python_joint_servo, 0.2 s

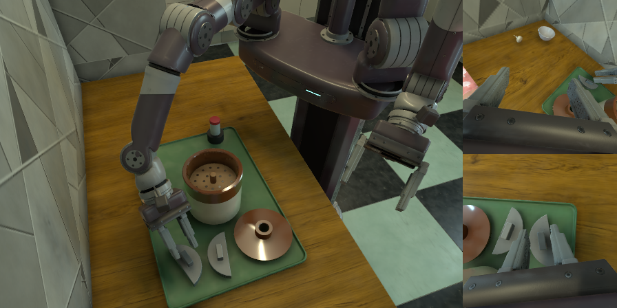R joints -12 78 -1 64 63 42 63, 598 61 83, 13 63 -76, 98 -19 0, 35. L joints 49 -15 55 136 -42 -57 -172, 345 321 273, 86 12 -50, 18 -98 7, 94. Torso joints 778. Base. Camera 798 385 779, -50 -46 -73, -67 74 0
right.servo_j([-0.209, 1.356, -0.026, 1.109, 1.106, 0.725, 1.101])
right.gripper.move(0.035)
left.servo_j([0.849, -0.268, 0.966, 2.378, -0.732, -1.001, -3.007])
left.gripper.move(0.094)
torso.move(0.778)
base.move(0.000, 0.000, 0.000)

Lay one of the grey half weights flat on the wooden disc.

right.servo_j([-0.210, 1.381, -0.025, 1.087, 1.105, 0.728, 1.090])
left.servo_j([0.849, -0.267, 0.966, 2.377, -0.732, -1.001, -3.007])
